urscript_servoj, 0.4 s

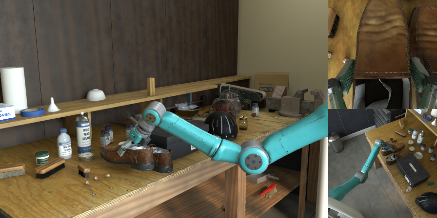R joints 14 52 67 -19 -83 -154, 1135 -279 96, 48 -44 -76, -68 -73 0, 82. Camera 1028 1082 534, -3 -98 -19, -100 4 -2
servoj([0.2385, 0.9130, 1.1643, -0.3251, -1.4410, -2.6924])
rq_move(36)

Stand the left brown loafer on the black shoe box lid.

servoj([0.2385, 0.9508, 1.1973, -0.3311, -1.4872, -2.7134])
rq_move(62)
